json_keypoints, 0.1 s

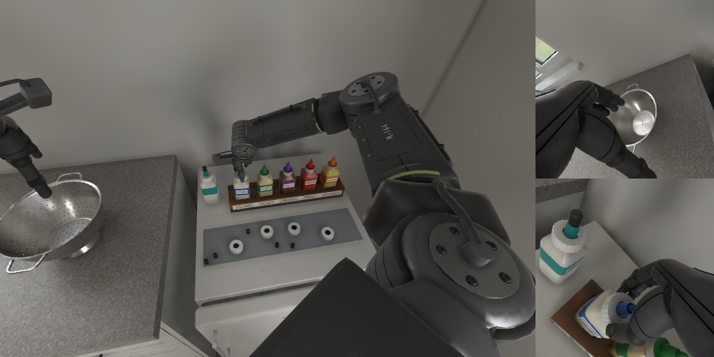R 568 -342 135, -16 8 -98, 89 -41 -18, 33, tips 12 16 104, 20 62 105, 5 62 105, -8 34 49, -18 34 44. L 510 31 448, 0 0 -100, -100 0 0, 81, tips 13 10 103, 18 -89 104, 3 -90 105, -11 -90 102, -24 -88 86. Base. Head -42 47. Camera 114 -55 689, 51 -45 -73, -67 -75 0
{"right": {"points": [587.0, -352.2, 253.2, 543.9, -331.0, 140.1, 591.2, -353.0, 130.4], "thumb": [11.8, 16.5, 104.3], "index": [20.3, 61.8, 105.1], "middle": [5.0, 62.3, 105.1], "ring": [-8.2, 33.6, 48.7], "little": [-18.2, 34.4, 43.6]}, "left": {"points": [510.3, 30.8, 567.6, 459.7, 31.0, 447.7, 560.3, 31.1, 447.5], "thumb": [12.7, 10.3, 103.3], "index": [17.7, -89.0, 104.3], "middle": [3.3, -89.5, 105.3], "ring": [-10.5, -90.1, 102.1], "little": [-23.7, -87.9, 85.7]}, "base": [0.0, 0.0, 0.000], "head": [-0.728, 0.819]}

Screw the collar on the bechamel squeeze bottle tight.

{"right": {"points": [578.3, -361.1, 253.3, 558.3, -326.7, 138.5, 577.0, -359.1, 131.8], "thumb": [15.7, 41.5, 96.3], "index": [18.3, 48.2, 102.0], "middle": [4.9, 48.6, 101.1], "ring": [-8.2, 34.4, 48.2], "little": [-17.8, 34.2, 43.7]}, "left": {"points": [510.5, 31.3, 567.4, 459.9, 31.5, 447.6, 560.5, 31.6, 447.3]}, "base": [-0.3, 0.0, 0.000], "head": [-0.726, 0.818]}
